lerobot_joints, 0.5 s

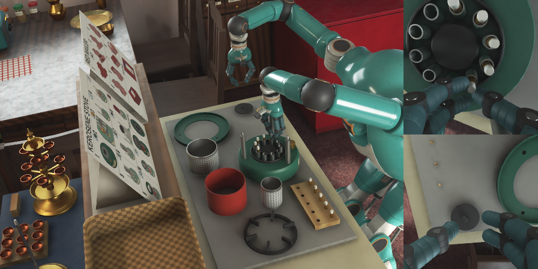R joints 115 104 -69 112 109 -98 41, 437 -377 200, 0 -1 -100, 100 -7 1, 25, tips 0 -22 146, 12 20 147, -12 20 147. L joints 146 26 -98 92 -62 71 20, 412 -107 120, -1 1 -100, 36 -93 -1, 1, tips 0 10 145, 12 -10 147, -12 -6 145. Torso joints 356. Base. Camera 929 1283 1245, -15 -79 -60, -96 26 -11
{"right_j1.pos": 114.7, "right_j2.pos": 103.8, "right_j3.pos": -68.7, "right_j4.pos": 112.2, "right_j5.pos": 108.9, "right_j6.pos": -97.8, "right_j7.pos": 41.3, "right_grip.pos": 20, "right_thumb_x.pos": 0.0, "right_thumb_y.pos": -21.8, "right_thumb_z.pos": 145.7, "right_index_x.pos": 11.5, "right_index_y.pos": 20.3, "right_index_z.pos": 146.7, "right_middle_x.pos": -11.5, "right_middle_y.pos": 20.3, "right_middle_z.pos": 146.8, "left_j1.pos": 145.5, "left_j2.pos": 26.2, "left_j3.pos": -98.5, "left_j4.pos": 92.4, "left_j5.pos": -61.8, "left_j6.pos": 70.9, "left_j7.pos": 19.6, "left_grip.pos": 1, "left_thumb_x.pos": 0.0, "left_thumb_y.pos": 9.9, "left_thumb_z.pos": 145.2, "left_index_x.pos": 11.5, "left_index_y.pos": -9.9, "left_index_z.pos": 147.0, "left_middle_x.pos": -11.5, "left_middle_y.pos": -6.3, "left_middle_z.pos": 145.5, "t1.pos": 355.9, "forward.pos": 0.0, "left.pos": 0.0, "turn_left.pos": 0.0}

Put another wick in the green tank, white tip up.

{"right_j1.pos": 114.7, "right_j2.pos": 103.8, "right_j3.pos": -68.7, "right_j4.pos": 112.2, "right_j5.pos": 108.9, "right_j6.pos": -97.8, "right_j7.pos": 41.3, "right_grip.pos": 20, "right_thumb_x.pos": 0.0, "right_thumb_y.pos": -21.9, "right_thumb_z.pos": 145.6, "right_index_x.pos": 11.5, "right_index_y.pos": 20.1, "right_index_z.pos": 146.7, "right_middle_x.pos": -11.5, "right_middle_y.pos": 20.1, "right_middle_z.pos": 146.8, "left_j1.pos": 145.9, "left_j2.pos": 26.5, "left_j3.pos": -98.2, "left_j4.pos": 92.3, "left_j5.pos": -61.5, "left_j6.pos": 71.4, "left_j7.pos": 19.4, "left_grip.pos": 6, "left_thumb_x.pos": 0.0, "left_thumb_y.pos": 13.7, "left_thumb_z.pos": 145.6, "left_index_x.pos": 11.5, "left_index_y.pos": -13.7, "left_index_z.pos": 147.3, "left_middle_x.pos": -11.5, "left_middle_y.pos": -10.4, "left_middle_z.pos": 145.5, "t1.pos": 355.9, "forward.pos": 0.0, "left.pos": 0.1, "turn_left.pos": 0.0}
